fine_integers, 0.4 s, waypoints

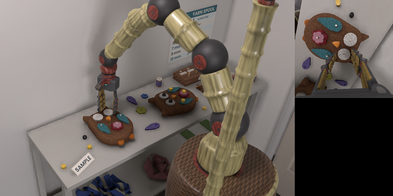R 641 -80 92, 0 0 -100, 98 22 0, 56. Base. Camera -203 863 1085, 45 -67 -59, -80 -59 7
64102,-8016,9250,-19652,-24479,-6,5554,0,0,0

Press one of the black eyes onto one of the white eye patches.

64448,-2974,13918,-21244,-24408,-1355,3253,9,-10,0
